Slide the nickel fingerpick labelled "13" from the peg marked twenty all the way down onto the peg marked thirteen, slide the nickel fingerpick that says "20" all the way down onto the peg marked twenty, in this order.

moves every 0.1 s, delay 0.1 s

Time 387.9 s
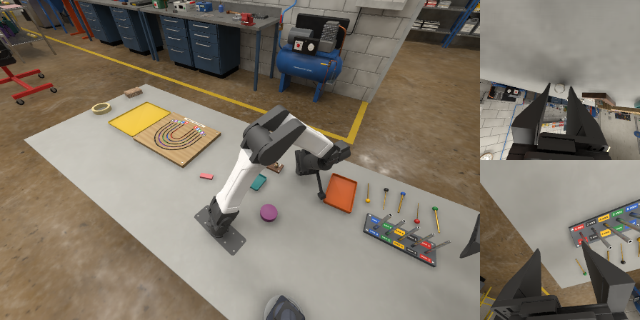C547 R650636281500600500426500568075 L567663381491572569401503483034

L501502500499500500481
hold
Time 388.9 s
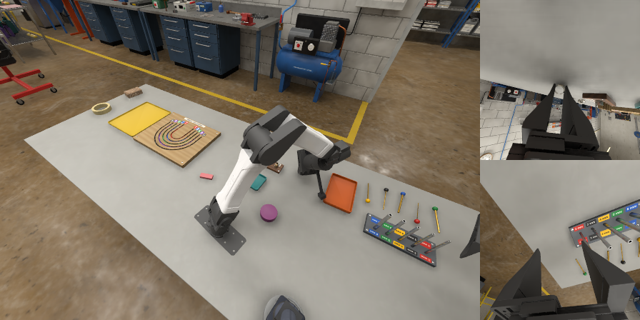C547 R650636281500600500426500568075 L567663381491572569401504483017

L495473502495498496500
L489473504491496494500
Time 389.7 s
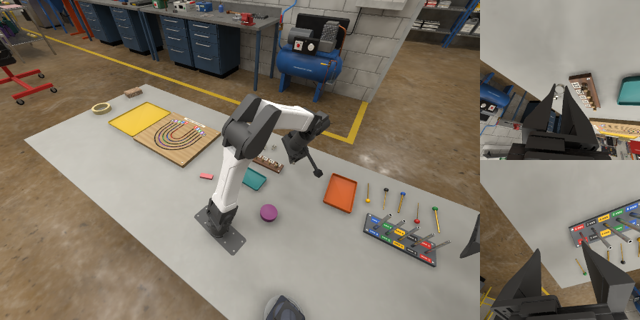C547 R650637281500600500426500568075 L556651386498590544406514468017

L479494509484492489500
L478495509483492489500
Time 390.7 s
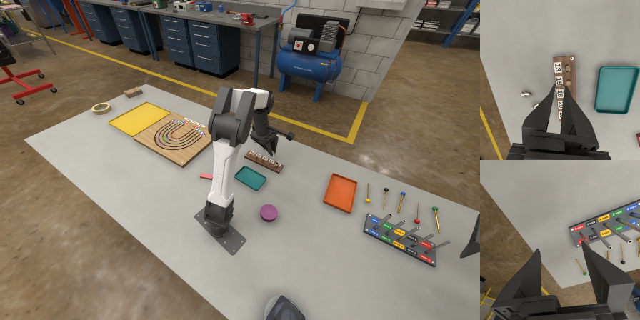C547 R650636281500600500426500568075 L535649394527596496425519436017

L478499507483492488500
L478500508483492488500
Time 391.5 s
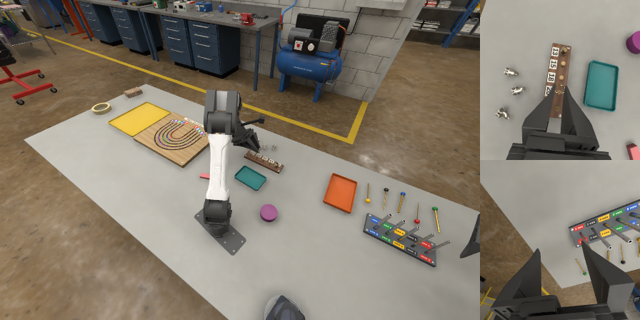C547 R650636281500600500426500568075 L520651400554578469443506418017

L497511502498499498500
hold
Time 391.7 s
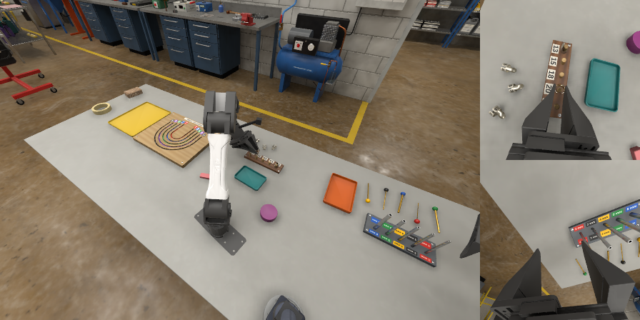C547 R650637281500600500426500568075 L519654400555577468444505417017

hold
hold
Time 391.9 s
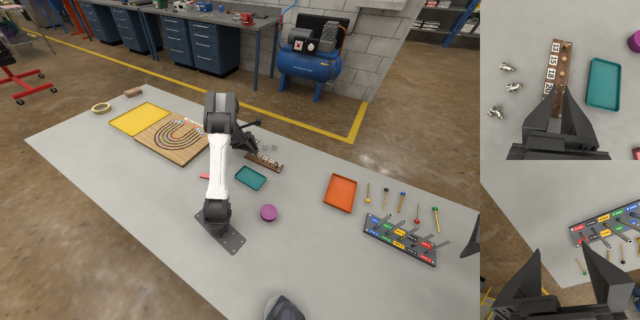C547 R650636281500600500426500568075 L519654400555577467444505417017

L501502500500499499500
L501503499
L501506499499499500500
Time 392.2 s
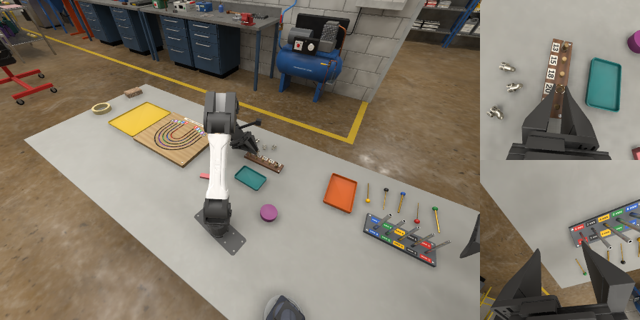C547 R650636281500600500426500568075 L519654400556576467445505417017

L501508500
L500512500
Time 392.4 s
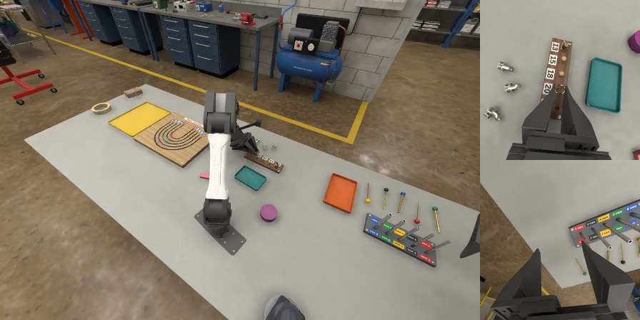C547 R650636281500600500426500568075 L519655400556576467445505417017

L500514500
L500513500
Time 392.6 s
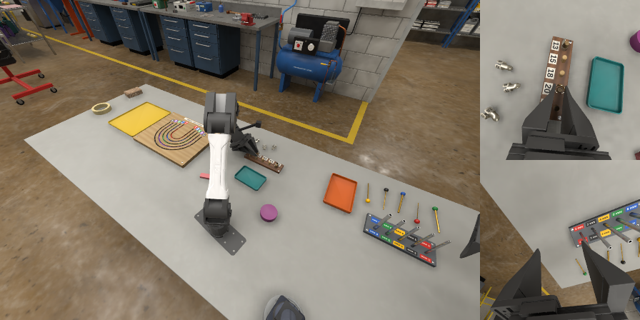C547 R650636281500600500426500568075 L519657400556576467445504417017

L500511501
hold
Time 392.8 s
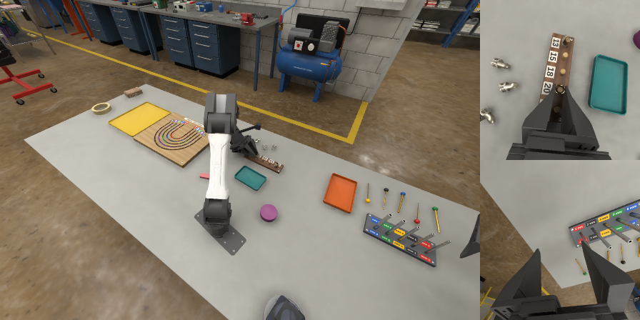C547 R650637281500600500426500568075 L519660400556576467445504417017

L500504501
hold
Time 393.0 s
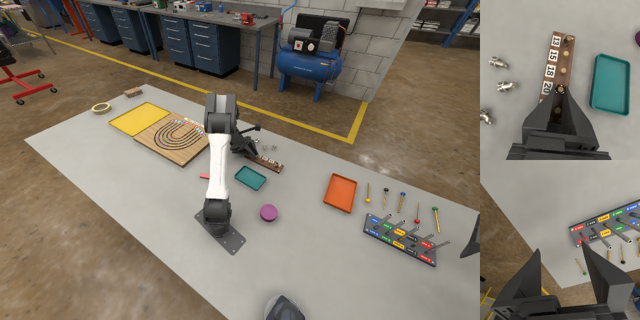C547 R650637281500600500426500568075 L519661400556576467445504416017

hold
L500503501501500500508
hold
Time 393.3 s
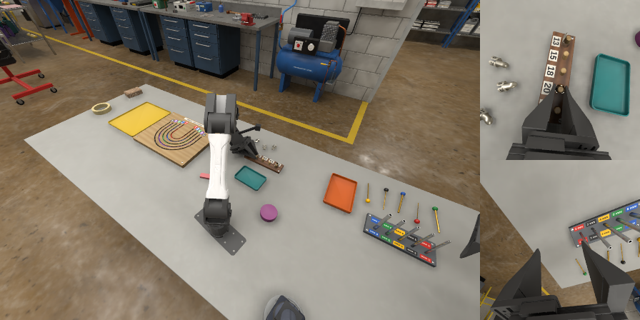C547 R650637281500600500426500568075 L519661400556576467445504416017

hold
L499503501500500501500
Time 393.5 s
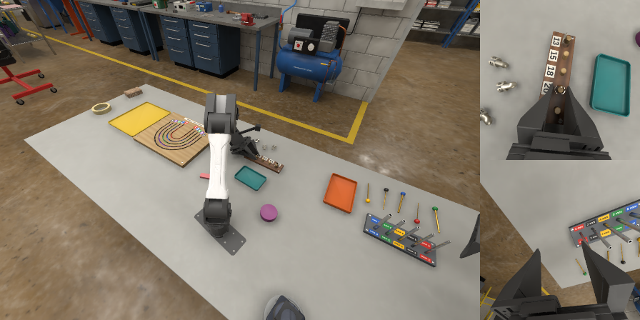C547 R650637281500600500426500568075 L519661400556576467445504416025

L499497501
L499485502499499500500
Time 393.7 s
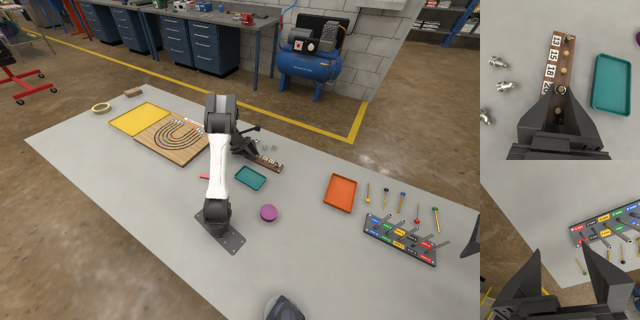C547 R650637281500600500426500568075 L519661400556576467445504416025

L499474500500499499500
L500466497501500499500
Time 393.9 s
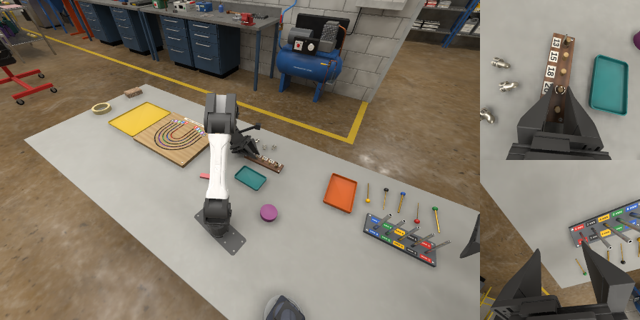C547 R650637281500600500426500568075 L519658400556576467446504416025

L499462492503500498540
L497462487504500497540
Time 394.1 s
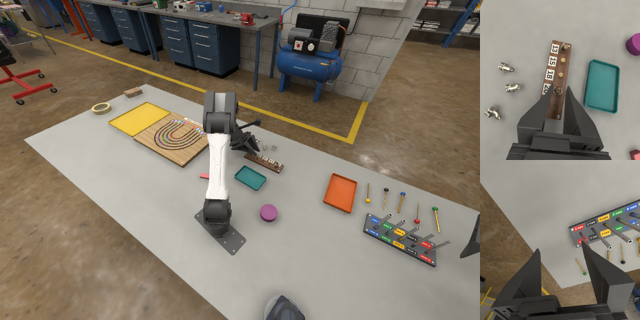C547 R650637281500600500426500568075 L518652399557576468446505416027

L496466484505500497537
L496473485504500497500
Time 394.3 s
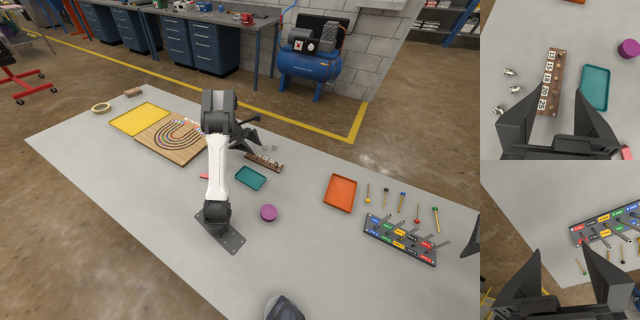C547 R650637281500600500426500568075 L518645397558576470446508416070

L497481490503500498500
L498489494
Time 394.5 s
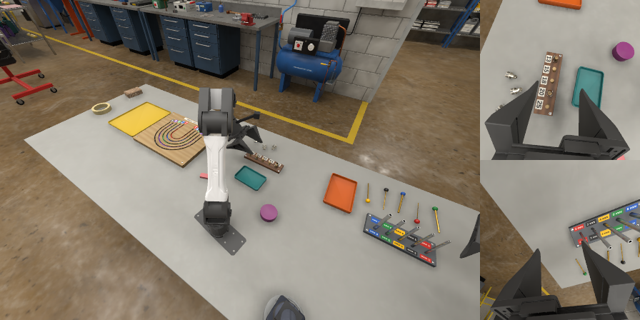C547 R650637281500600500426500568075 L517641394559576472446511417075

L500495498
hold
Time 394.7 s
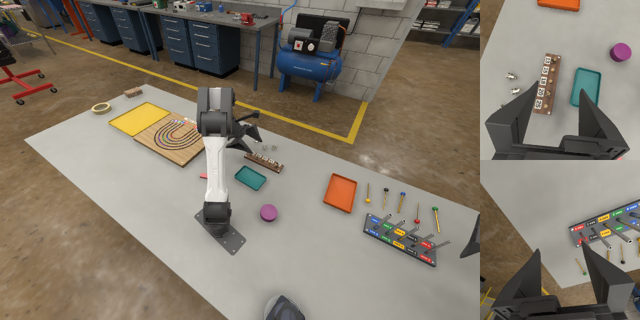C547 R650636281500600500426500568075 L517639394559576472446512417075

hold
hold
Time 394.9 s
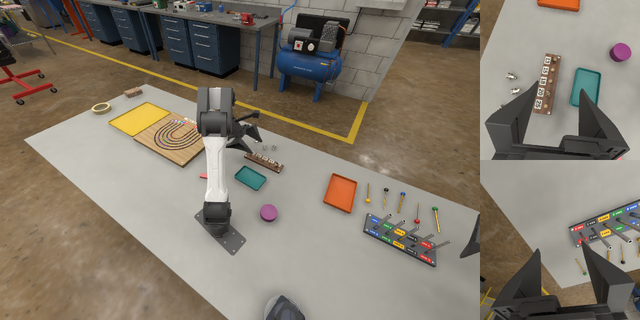C547 R650637281500600500426500568075 L517639394559576472446512417075

hold
hold
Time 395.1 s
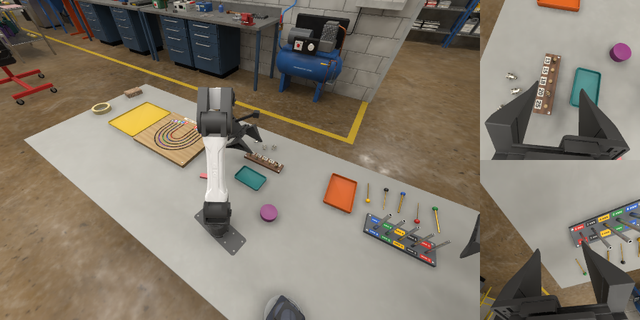C547 R650637281500600500426500568075 L517639394559576472446512417075

hold
hold
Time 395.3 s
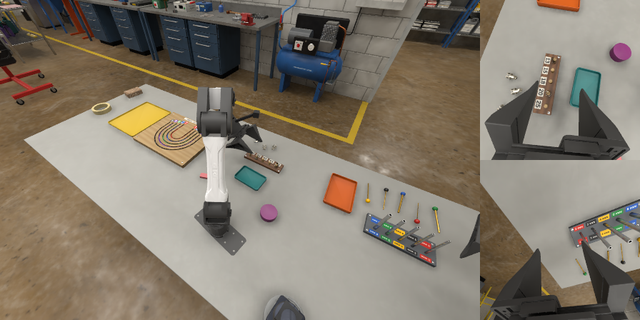C547 R650637281500600500426500568075 L517639394559576472446512417075

hold
hold
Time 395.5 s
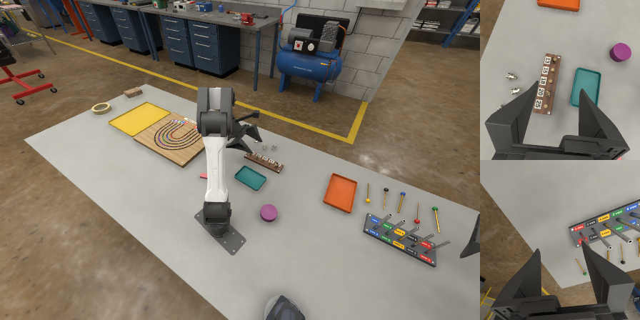C547 R650637281500600500426500568075 L517639394559576472446512417075

done
